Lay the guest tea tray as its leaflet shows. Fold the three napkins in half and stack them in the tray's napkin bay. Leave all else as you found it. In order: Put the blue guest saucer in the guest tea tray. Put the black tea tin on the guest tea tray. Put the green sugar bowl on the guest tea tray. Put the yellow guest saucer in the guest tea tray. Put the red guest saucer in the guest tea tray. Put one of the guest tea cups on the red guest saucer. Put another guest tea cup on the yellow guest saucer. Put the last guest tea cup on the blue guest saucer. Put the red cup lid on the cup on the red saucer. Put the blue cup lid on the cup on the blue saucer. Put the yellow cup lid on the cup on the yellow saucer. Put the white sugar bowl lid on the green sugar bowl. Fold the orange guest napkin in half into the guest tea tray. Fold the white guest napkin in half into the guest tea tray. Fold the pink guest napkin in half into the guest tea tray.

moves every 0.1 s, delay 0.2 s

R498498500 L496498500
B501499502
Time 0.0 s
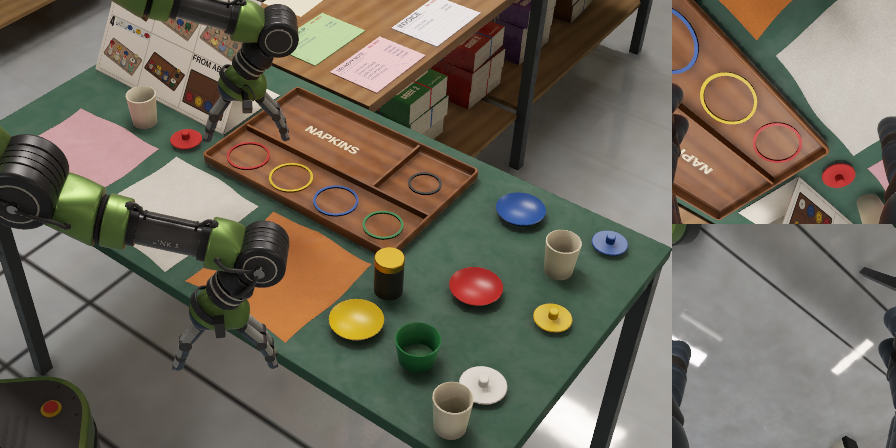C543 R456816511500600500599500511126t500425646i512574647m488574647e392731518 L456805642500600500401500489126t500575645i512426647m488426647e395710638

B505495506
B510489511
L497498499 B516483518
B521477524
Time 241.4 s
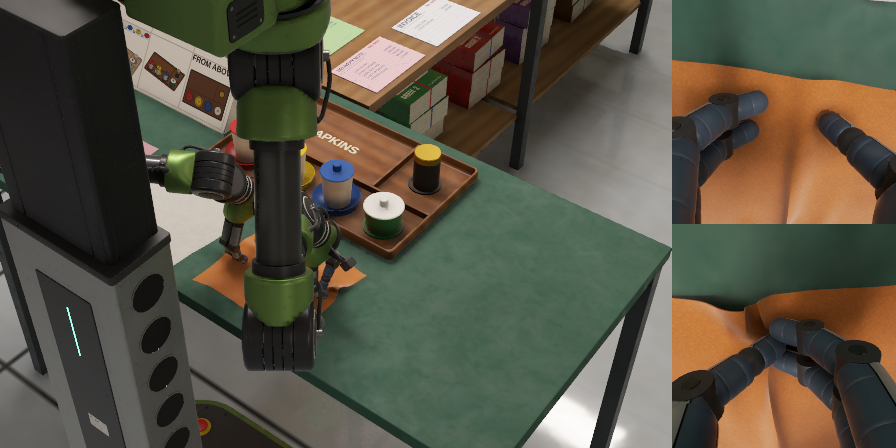C543 R491847579499600499439498421000t500492645i512499646m488498645e481769482 L456847607499600499562501579037t500532646i512481646m488476647e361778602

Li500504500
Li500505500
hold
Li500505500
Li500506500
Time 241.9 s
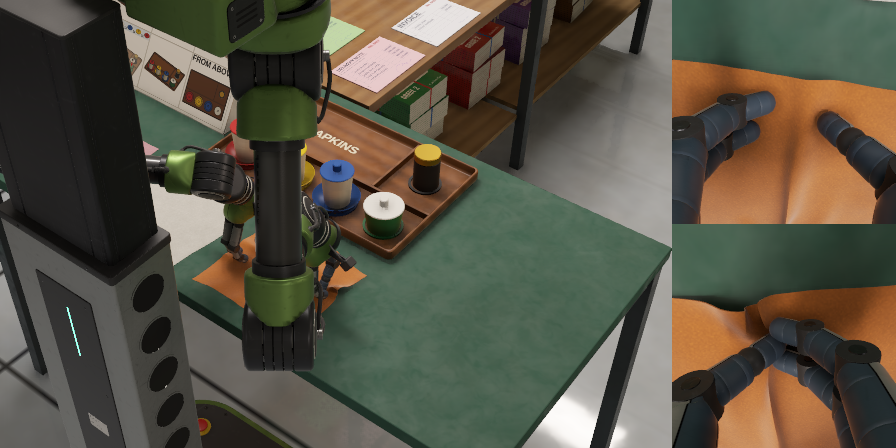C543 R491847579499600499439498421000t500492645i512499646m488498645e481769482 L456847607499600500562501579033t500532645i512486647m488476646e361778602

Li500501500
Lt500487497i500510496m500509498
Lt500474491i500519491m500519494
Lt500466485i500526486m500526490
Lt500473487i500522489m500522491
Lt500484493i500516493m500515494
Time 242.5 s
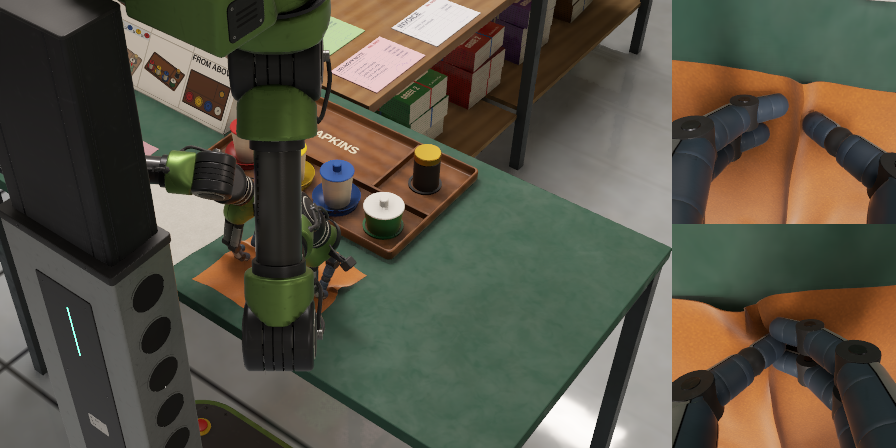C543 R491847579499600499439498421000t500492645i512499646m488498645e481769482 L456847607499600499562501579006t500516641i512498642m488487643e361778602

L500501500i500515494m500509498
L500502500t500489496i500516493m500509497
Lt500487494i500516492m500510496
L500503500t500486493i500517491m500511495
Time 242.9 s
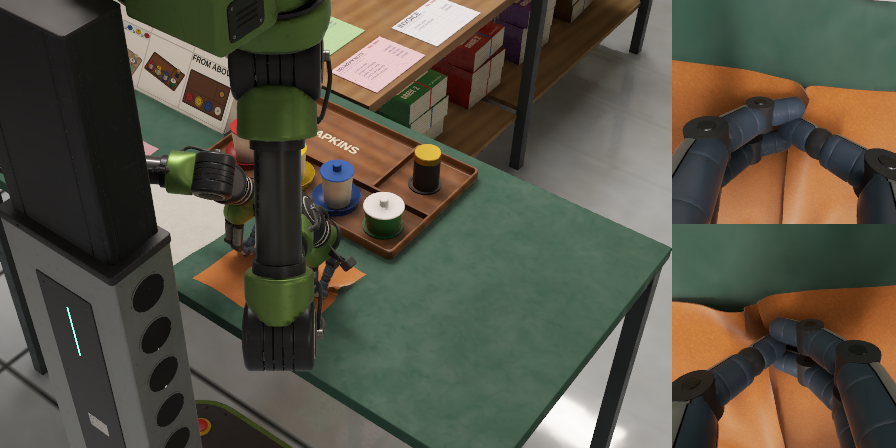C543 R491847579499600499439498421000t500492645i512499646m488498645e481769482 L456848607499600499562501579000t500505637i512505641m488499640e361778602

Lt500485492m500511495
R500500500 L500500500t500510507i500494504m500492506
Lt500509507i500492504m500494506
Lt500507506i500492504m500495505
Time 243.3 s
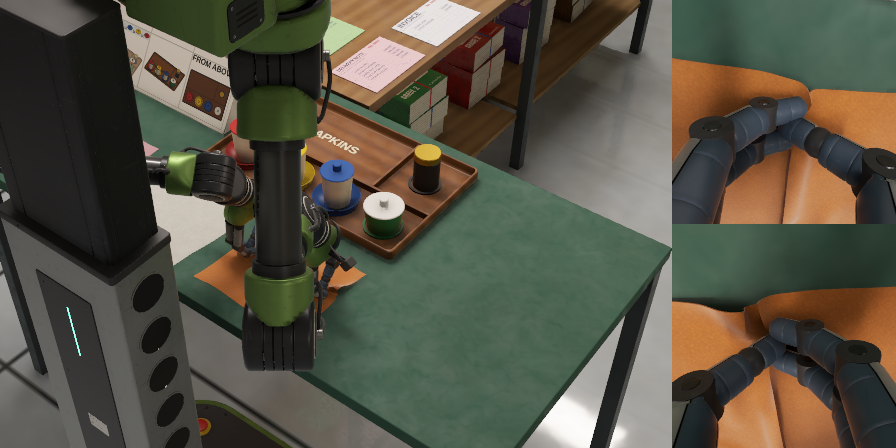C543 R491847579499600499439498421000t500492645i512499646m488498645e481769482 L456848607499600499562501579000t500505638i512506642m488501641e361778602

Lt500503504m500500503
Lt500501503m500501502
Lt500500503m500502502
R500499500 L499502500t500499502m500502501
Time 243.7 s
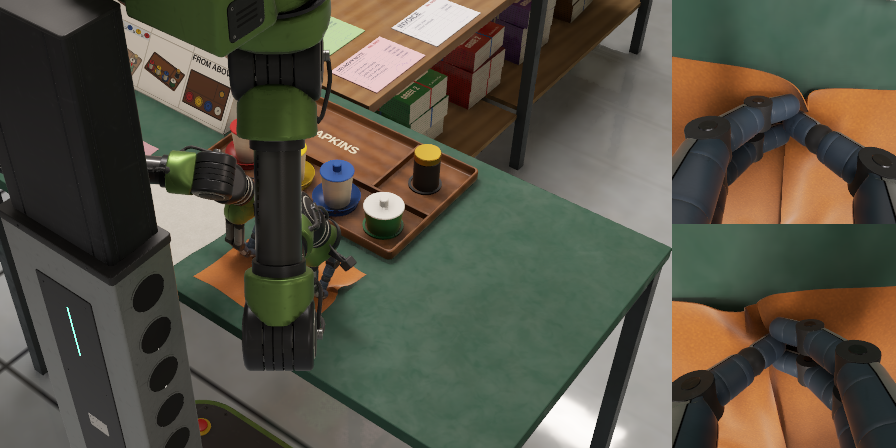C543 R491847579499600499439498421000t500492645i512499646m488498645e481769482 L456847607499600499562501579000t500508643i512501645m488498646e361778602

R500498500 L499501500t500498501
R500496500 L499499500t500496501
R500494500 L499497500t500495500
R500492500 L499494500t500495500
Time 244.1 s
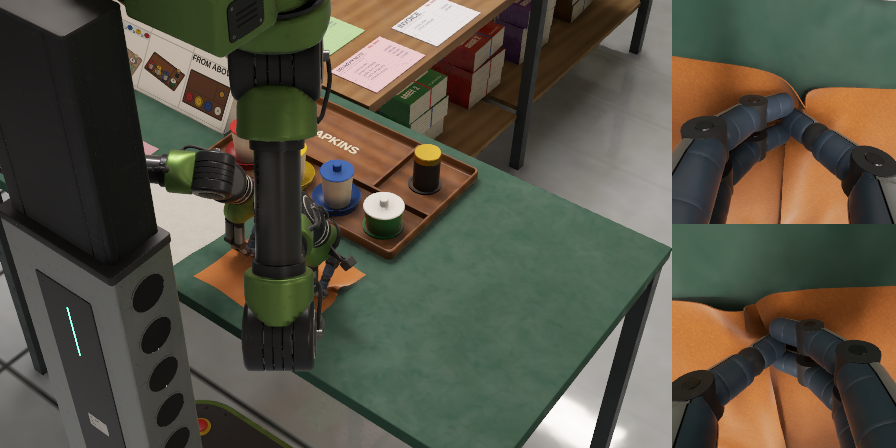C543 R491847579499600499439498421000t500492645i512499646m488498645e481769482 L456847607500600499562501579000t500507645i512498646m488498647e361778602

R500491500 L500492499t500489494i500509496m500510495
R500490500 L500490499t500478486i500519490m500520489
R500490500 L500490500t500469477i500527484m500528482
R500490500 L500490500t500471479
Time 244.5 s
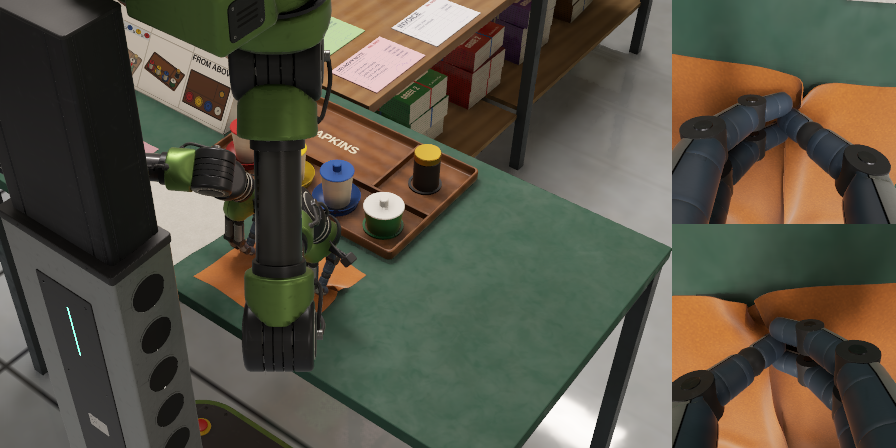C543 R491844579499600499439498421000t500492645i512499646m488498645e481769482 L456845607499600499562501579000t500504645i512497647m488498648e361778602

R500490500 L500490500t500474481m500524484
R500490500 L500490500t500479484i500519488m500518488
R499491500 L499490500t500513507i500488505m500487506
R499491500 L500490500
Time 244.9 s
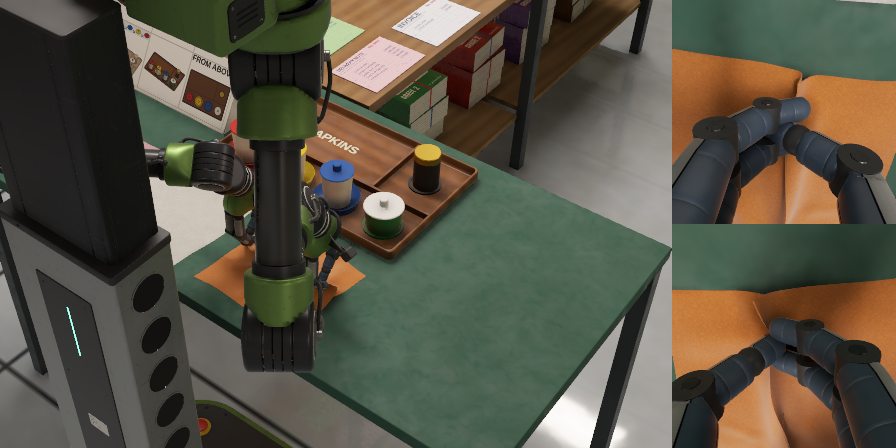C543 R491841579499600499439498421000t500492645i512499646m488498645e481768481 L456842607499600499562501579000t500492638i512508641m488509641e360778602

R499492500 L500491500t500512506i500489505
R500494500 L500493500i500491504
R500495500 L500495500t500511504m500490504
hold
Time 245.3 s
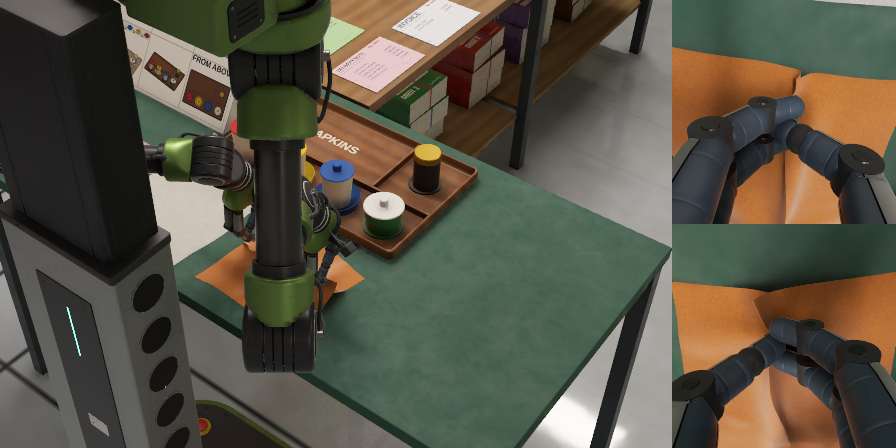C543 R491838579499600499439498421000t500492645i512499646m488498645e481768481 L456839607499600499562501579000t500495640i512504643m488505643e360778602

Li500490505
Lt500511504
Rt500531480 Lm500489505
hold
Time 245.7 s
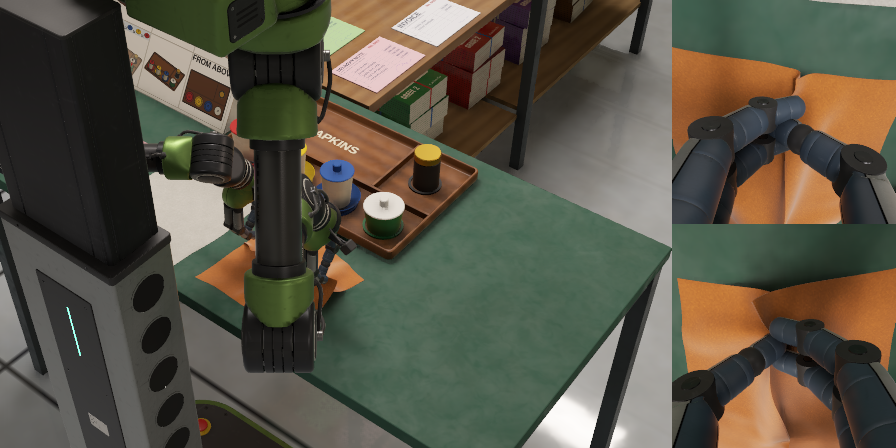C543 R491837579499600499439498421000t500493644i512499646m488498645e481768480 L456838607499600499562501579000t500496640i512505643m488506643e360778602

Lt500510503
hold
Lt500510503
hold
Lt500509503
Lm500488506
hold
Lt500509503
Lt500509502
Lt500510502
Lt500509502i500488506m500488506
Lm500487506
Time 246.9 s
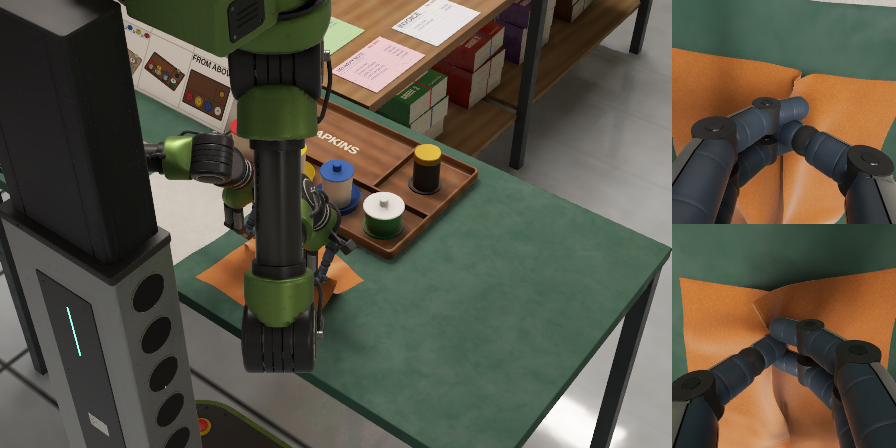C543 R491837579499600499439498421000t500493645i512499646m488498645e481768480 L456838607499600499562501579000t500498638i512508642m488508642e360778602

hold
Lt500508502
Lt500509502
hold
Lt500509502
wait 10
Lt500509503i500484508m500484508
L500501500t500512502i500480508m500480508
L501501500t500519504i500476508m500476508
L502502500t500518504i500475508
L502502500t500525505i500469510m500473509
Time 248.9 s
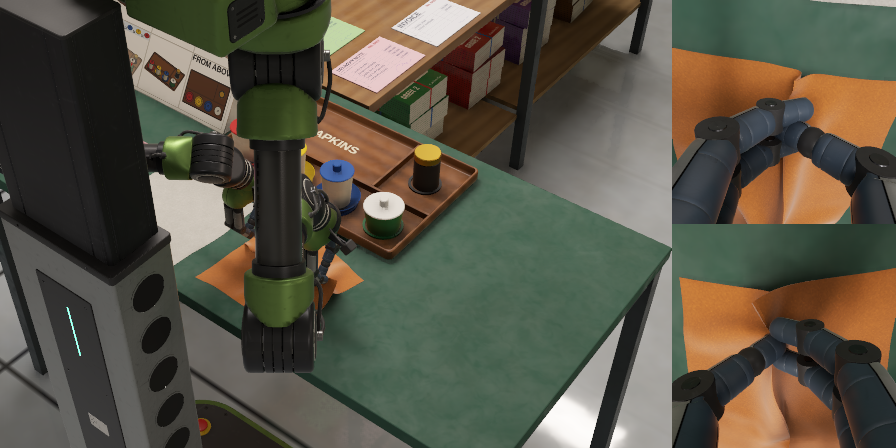C543 R491837579499600499439498421000t500493645i512499646m488498645e481768480 L456838607499600499562501579000t500501637i512510640m488510640e360778602

L502503500t500518504i500474510m500474510
L503503500t500528505i500464510m500468510
L503504500t500518505i500473511m500470512
L502504500t500527506i500462512m500463512
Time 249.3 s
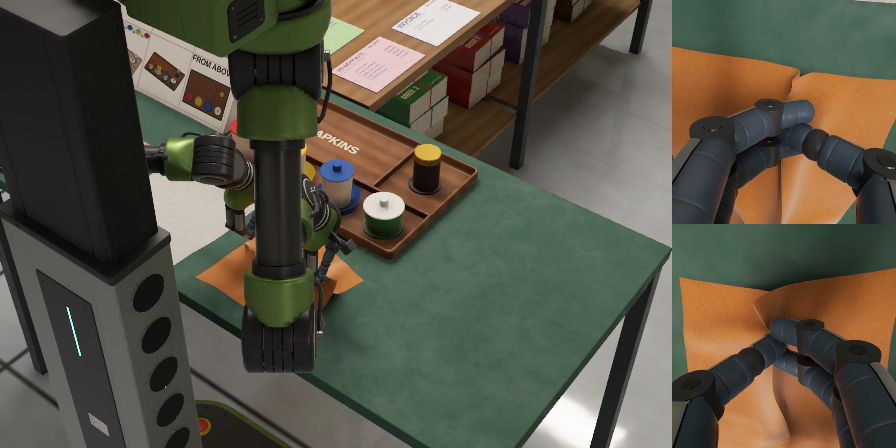C543 R491837579499600499439498421000t500493645i512499646m488498645e481768480 L457839607499600499562501579000t500502635i512510638m488511638e361778602

L502504500t500516504i500476508m500471510
L502506500t500514503i500483501m500482501
L503508499t500510503i500489499m500488499
L503511499t500508503i500492499m500491499
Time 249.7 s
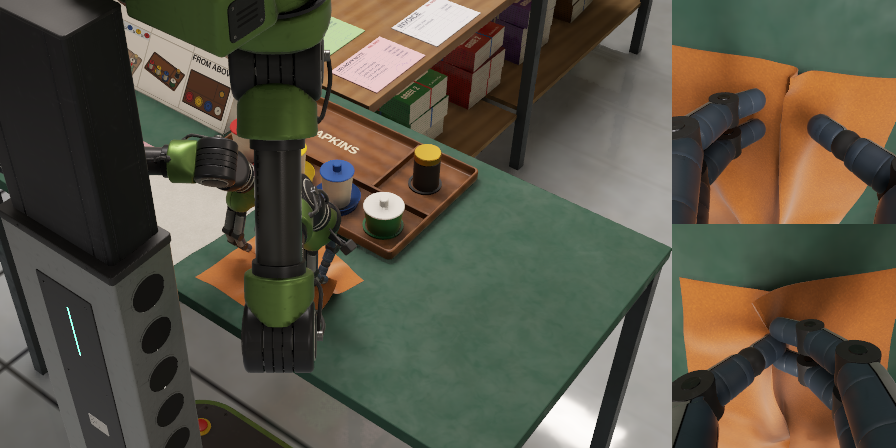C543 R491837579499600499439498421000t500493645i512499646m488498645e481768480 L458840607499600499562501579029t500524640i512478649m488479649e362778602

L502512499t500503502m500496499
L502512500i500499499
L501511500t500499501i500500499
L501508500t500499501i500501499
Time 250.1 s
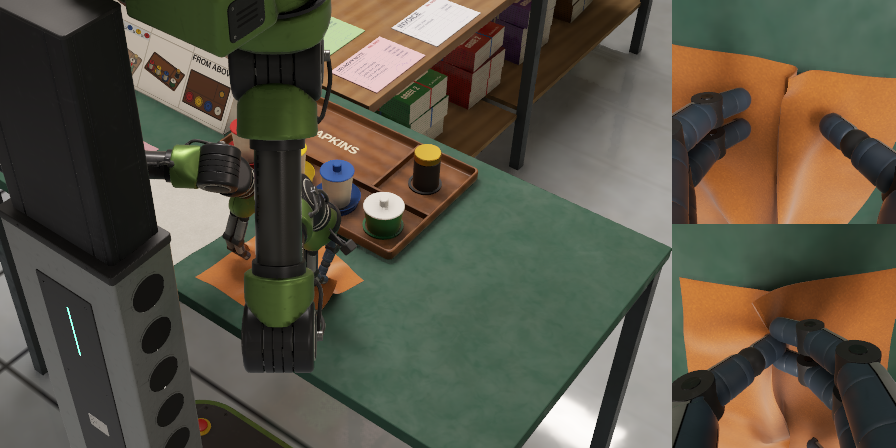C543 R491837579499600499439498421000t500493645i512499646m488498645e481768480 L459843607499600499562501579046t500533643i512469648m488470648e363779601

L500506500t500499501m500501499
Lt500499501
Lt500499501
hold
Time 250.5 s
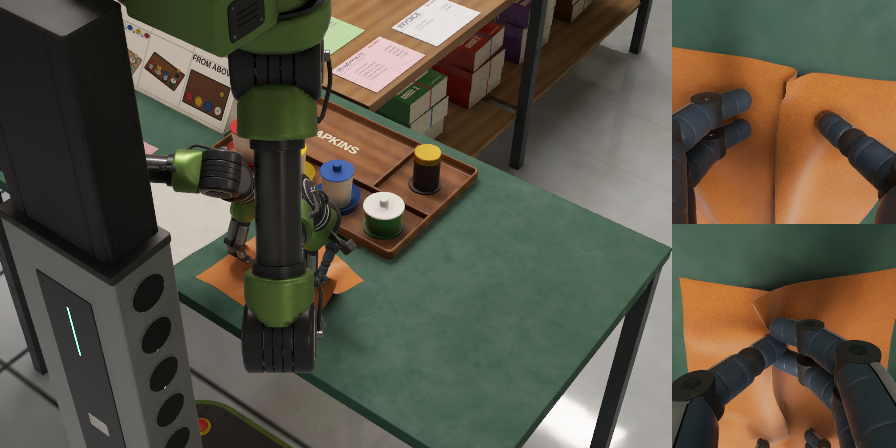C543 R491837579499600499439498421000t500493645i512499646m488498645e481768480 L459846607499600499562501579044t500532644i512470647m488470647e364779601

Lt500499501i500501500
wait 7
L500501500
L500502500
L500503500
hold
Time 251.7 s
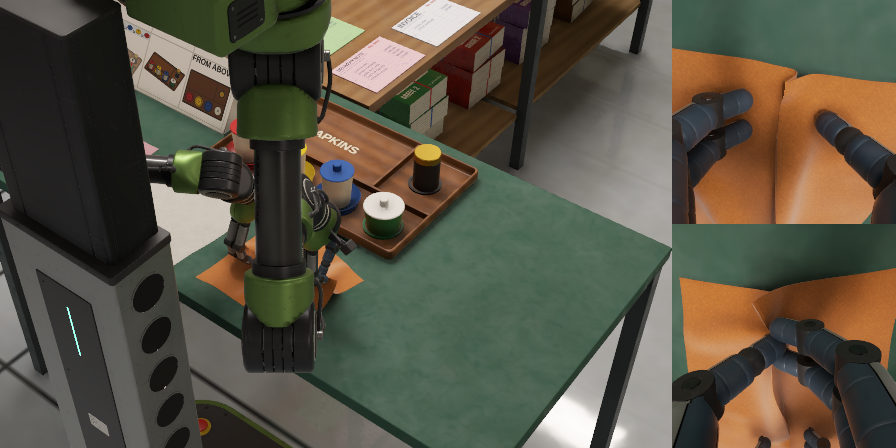C543 R491837579499600499439498421000t500493645i512499646m488498645e481768480 L459847607499600499562501579042t500530646i512471647m488471647e364779601

L499503500
L499502500t500498500i500502500m500502500
L499502500500500500500t500492498i500507498m500506498
Lt500486496i500512497m500511497
Lt500484495i500513497m500512497
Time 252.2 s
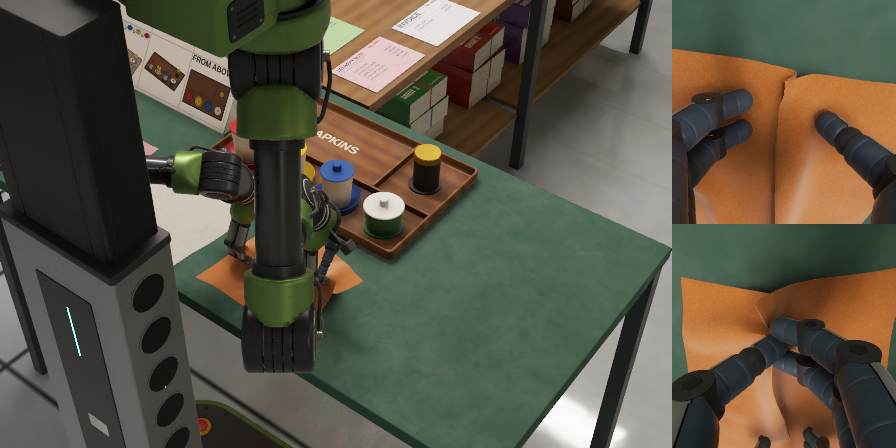C543 R491837579499600499439498421000t500493644i512500646m488498645e481768480 L459847607499600500562501579042t500530646i512471647m488471647e364779601

Lt500484495i500513497m500512497
Lt500491498i500508499m500508499
L500501500t500510505i500493503m500494503
Lt500515505i500489503m500489503
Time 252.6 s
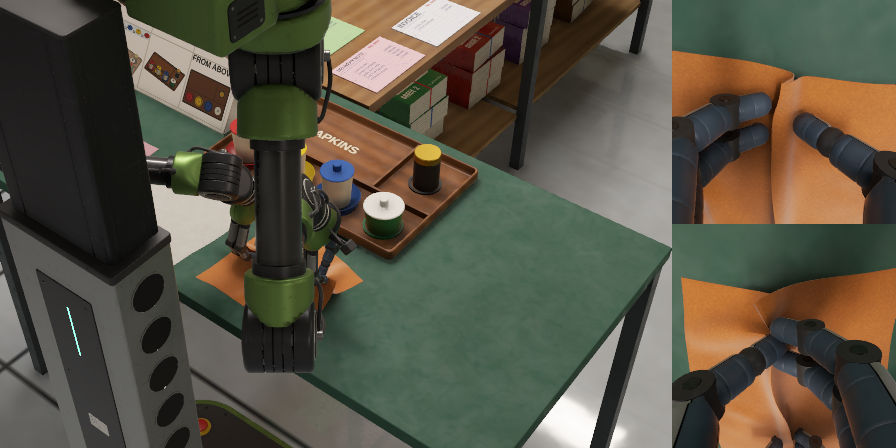C543 R491837579499600499439498421000t500493644i512500646m488498645e481768480 L459847607499600500562501579011t500513640i512485644m488484643e364779601

L500500500
Lt500510502i500490502m500491502
L499501500t500508502i500492502
Lt500507502i500493501m500495501
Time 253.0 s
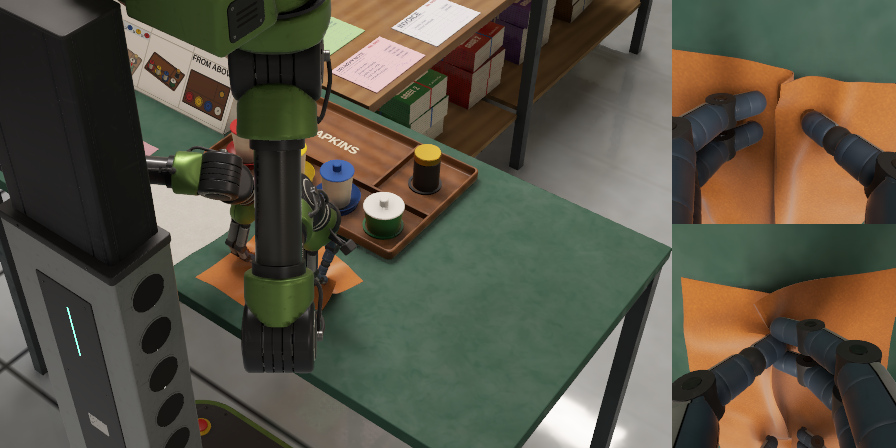C543 R491837579499600499439498421000t500493644i512500646m488498645e481768480 L459847607500600500562501579026t500522644i512479646m488478646e364779601

Lt500507502i500494501m500495501
hold
Li500496501
Lt500506501m500498501
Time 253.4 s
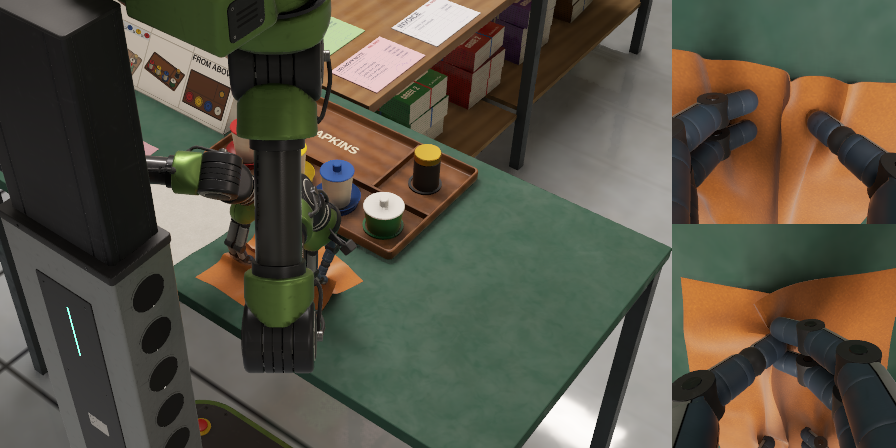C543 R491837579499600499439498421000t500493644i512500646m488498645e481768480 L459847607500600500562501579034t500525645i512474646m488474647e364779601

Lt500506501i500498501
Lt500506501m500499501
hold
Li500499500
Lm500500501
Lt500506501i500497500m500498500
hold
Lt500497500i500505500m500506499
Lt500495500
hold
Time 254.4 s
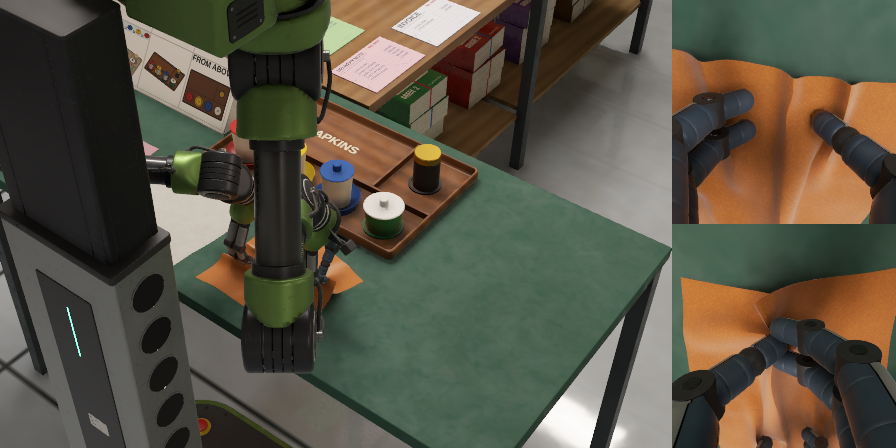C543 R491837579499600499439498421000t500493644i512500646m488498645e481768480 L459847607500600499562501579039t500528646i512472647m488473647e364779601

L499501500t500494500i500501500m500505500
Lt500494499i500501499m500505500
L499502500t500499499
Lm500505500
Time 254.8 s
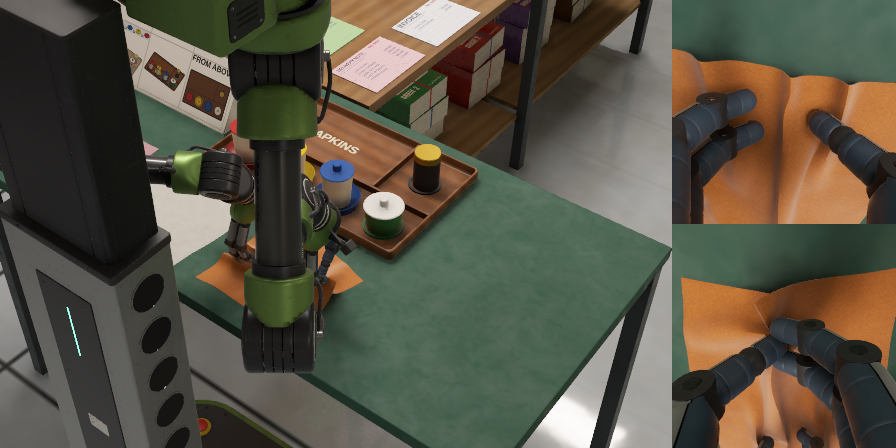C543 R491837579499600499439498421000t500493644i512500646m488498645e481768480 L459847607500600500562501579031t500525646i512473647m488480646e364779601

Lt500502500m500505500
hold
Lm500505500
Lm500506500
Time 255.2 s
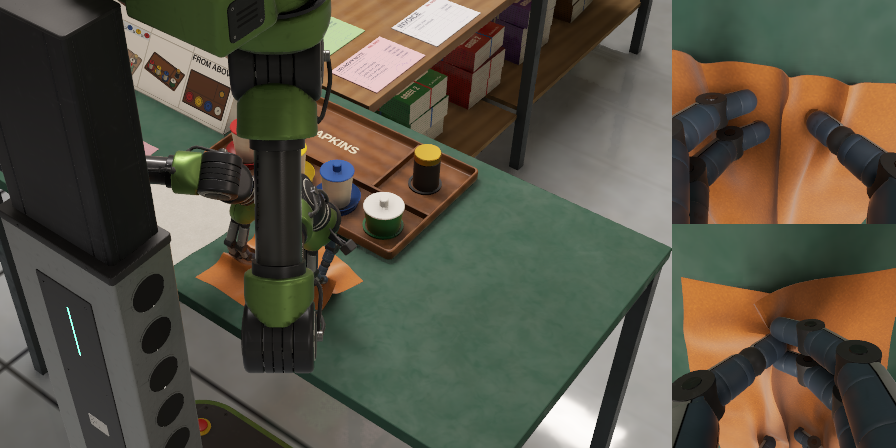C543 R491837579499600499439498421000t500493644i512500646m488498645e481768480 L459847607499600499562501579029t500524645i512474646m488484647e364779601

Lm500501499
Lt500490497i500508499m500509497
Lt500477491i500518495m500518492
Lt500467484i500526491m500525488
Lt500474486i500523491m500521489
Lt500482491i500515494m500517492
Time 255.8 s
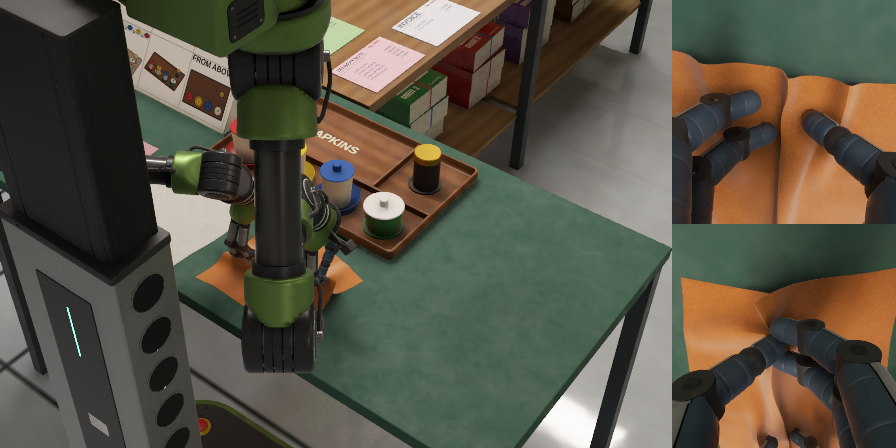C543 R491837579499600499439498421000t500493644i512500646m488498645e481768480 L459847607499600499562501579015t500517643i512479645m488491645e364779601

L500501500m500518492
Li500509497
L500502500t500483491i500510496m500519491
L499502500t500482490m500520490
Li500511495
Lt500481490m500521490
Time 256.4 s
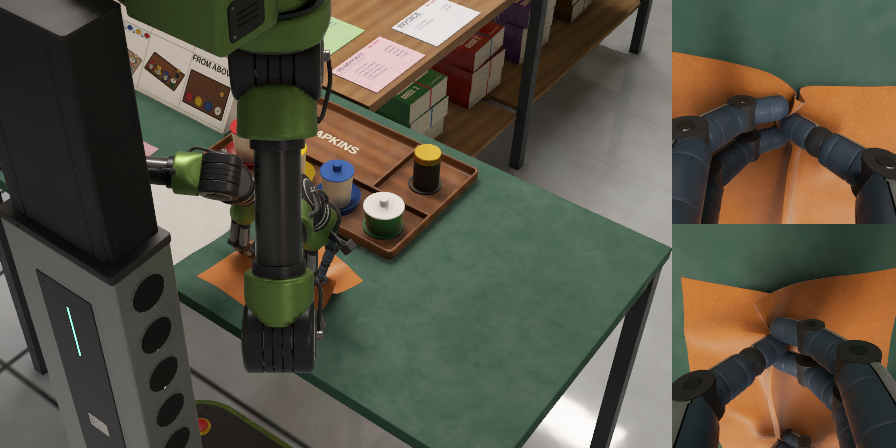C543 R491837579499600499439498421000t500493644i512500646m488498645e481768480 L459848607499600499562501579000t500506640i512494641m488497643e364779601

Li500511495
Lt500481489
L499502500t500480488i500512494m500522488
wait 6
L500499500
L499498500
L499496500
L499494499
L499492499
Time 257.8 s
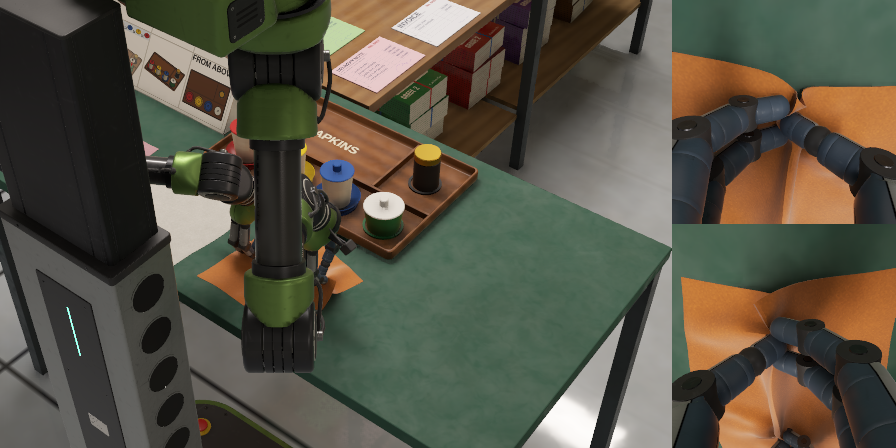C543 R491837579499600499439498421000t500493644i512500646m488498645e481768480 L459847607500600499562501579000t500506640i512495642m488497644e364779601

L500491499
L499490500
L500490500m500522488
L499489500
